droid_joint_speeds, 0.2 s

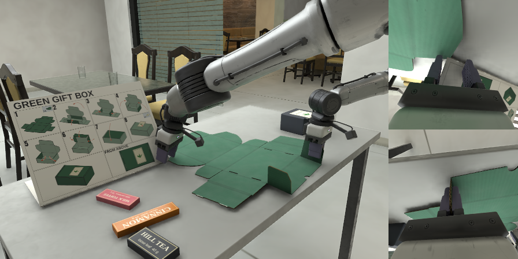R joints 54 28 -92 101 54 -75 56, 417 -68 36, 2 6 -100, -37 93 5, 2. L joints 60 30 -82 47 59 -58 61, 672 362 32, 24 17 -95, -57 82 0, 44. Torso joints 415. Base. Camera -226 707 458, 84 -43 -33, -46 -89 -3

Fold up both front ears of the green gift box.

[0.00, 0.02, 0.00, 0.00, 0.00, 0.01, -0.02, 0.97, 0.00, 0.00, 0.00, -0.01, 0.00, 0.00, 0.00, 0.54, 0.000, 0.000, 0.000, 0.00]
